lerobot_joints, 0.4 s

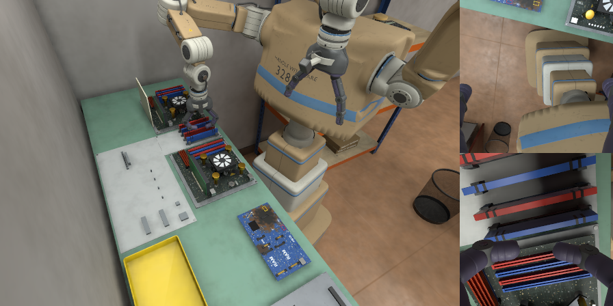R joints 108 34 -114 122 -70 5 26, 325 -232 59, -1 1 -100, -86 50 2, 29, tips 0 -23 130, 0 22 131. L joints 160 17 -111 108 -70 62 -90, 277 154 352, 0 0 -100, 0 -100 0, 126, tips 0 75 146, 0 -74 147. Torso joints 460. Base. Camera 796 400 719, -50 -50 -71, -73 68 3
{"right_j1.pos": 108.1, "right_j2.pos": 33.5, "right_j3.pos": -113.6, "right_j4.pos": 121.7, "right_j5.pos": -70.1, "right_j6.pos": 4.7, "right_j7.pos": 26.3, "right_grip.pos": 23, "right_thumb_x.pos": 0.0, "right_thumb_y.pos": -23.1, "right_thumb_z.pos": 130.1, "right_index_x.pos": 0.0, "right_index_y.pos": 22.5, "right_index_z.pos": 131.0, "left_j1.pos": 160.0, "left_j2.pos": 17.0, "left_j3.pos": -110.7, "left_j4.pos": 108.5, "left_j5.pos": -69.8, "left_j6.pos": 61.7, "left_j7.pos": -89.5, "left_grip.pos": 100, "left_thumb_x.pos": 0.0, "left_thumb_y.pos": 74.6, "left_thumb_z.pos": 146.0, "left_index_x.pos": 0.0, "left_index_y.pos": -74.0, "left_index_z.pos": 146.6, "t1.pos": 460.3, "forward.pos": 0.0, "left.pos": 0.0, "turn_left.pos": 0.0}

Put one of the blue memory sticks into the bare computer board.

{"right_j1.pos": 108.2, "right_j2.pos": 33.5, "right_j3.pos": -113.6, "right_j4.pos": 122.1, "right_j5.pos": -70.2, "right_j6.pos": 4.7, "right_j7.pos": 26.6, "right_grip.pos": 23, "right_thumb_x.pos": 0.0, "right_thumb_y.pos": -23.5, "right_thumb_z.pos": 130.1, "right_index_x.pos": 0.0, "right_index_y.pos": 22.4, "right_index_z.pos": 131.1, "left_j1.pos": 160.1, "left_j2.pos": 17.3, "left_j3.pos": -110.4, "left_j4.pos": 108.8, "left_j5.pos": -69.8, "left_j6.pos": 61.7, "left_j7.pos": -89.2, "left_grip.pos": 100, "left_thumb_x.pos": 0.0, "left_thumb_y.pos": 74.6, "left_thumb_z.pos": 146.0, "left_index_x.pos": 0.0, "left_index_y.pos": -74.0, "left_index_z.pos": 146.6, "t1.pos": 460.3, "forward.pos": -0.3, "left.pos": -0.2, "turn_left.pos": 0.0}
